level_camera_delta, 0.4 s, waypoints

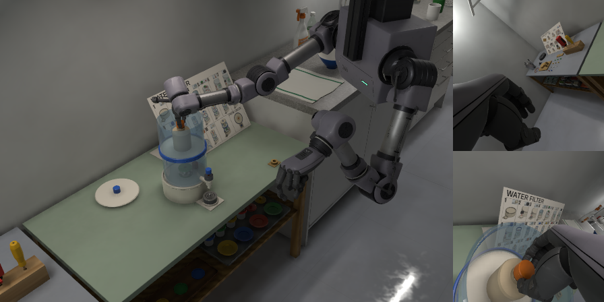R -203 914 1517, -1 100 0, 6 1 100, 23, tips 14 28 124, 22 67 125, 5 65 124, -12 43 56, -28 40 51. L 148 808 953, -15 93 -33, 91 26 32, 24, tips 15 -27 124, 22 -67 126, 5 -66 125, -11 -40 66, -27 -38 59. Base. Camera 1245, -2 57 82, 100 3 0

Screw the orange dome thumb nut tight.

R500499501501517499485t503515496i499493498m500495499r500499500l500500500 L500500500500500500501t500500500i500500500m500500500r500500500l500500500 B500500500
